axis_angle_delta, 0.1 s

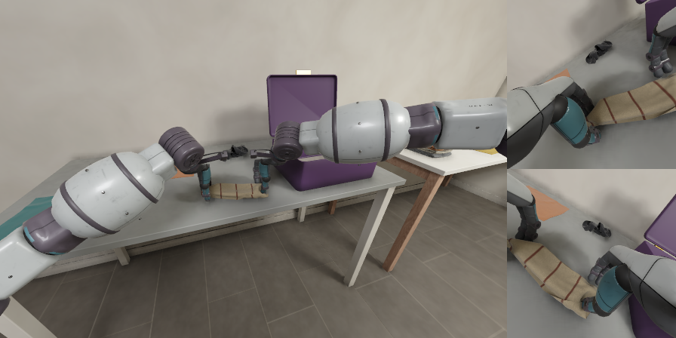R 845 -220 830, 5 8 -100, 100 -4 5, 42, tips 21 27 153, 30 89 155, 6 90 154. L 859 -15 830, 4 -7 -100, -100 4 -4, 42, tips 22 -27 153, 30 -90 154, 6 -89 155. Base. Head -16 28. Camera 279 -25 1212, 85 -24 -47, -28 -96 0

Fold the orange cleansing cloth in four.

right position: 0.1 -0.1 0.1; gripper: 4.2; thumb: 0.0 0.0 0.0; index: 0.0 0.0 0.0; middle: 0.0 0.0 0.0
left position: 0.0 0.1 0.1; gripper: 4.2; thumb: 0.0 0.0 0.0; index: 0.0 0.0 0.0; middle: 0.0 0.0 0.0
base: 0.0 0.0 0.0
